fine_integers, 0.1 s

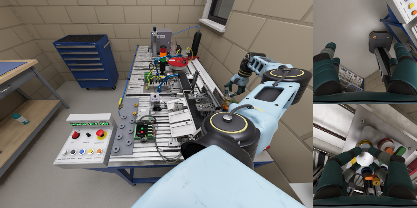R 124 -788 124, 0 1 -100, -96 29 1, 12, tips 19 -14 130, 19 14 130, -19 16 130, -19 -16 131. L 379 300 304, 0 0 -100, 0 -100 0, 112, tips 19 66 131, 19 -66 131, -19 -66 131, -19 66 131. Base. Head -46 46. Camera 108 -60 571, 49 -50 -72, -72 -70 0
12400,-78842,12448,-18741,25212,108,1191,1907,-1367,12959,1857,1444,12969,-1857,1620,13043,-1857,-1611,13076,37879,29971,30443,-31398,-1,32,11170,1859,6611,13104,1857,-6611,13103,-1857,-6610,13103,-1857,6613,13102,0,0,0,-7986,8002

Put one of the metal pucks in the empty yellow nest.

13226,-77987,13028,-16396,26790,122,18,1811,-486,12579,1857,-13,12361,-1857,-18,12314,-1857,175,12295,37893,29965,30443,-31404,-1,18,11170,1859,6611,13104,1857,-6610,13103,-1857,-6610,13103,-1857,6615,13101,0,2,0,-7988,7998
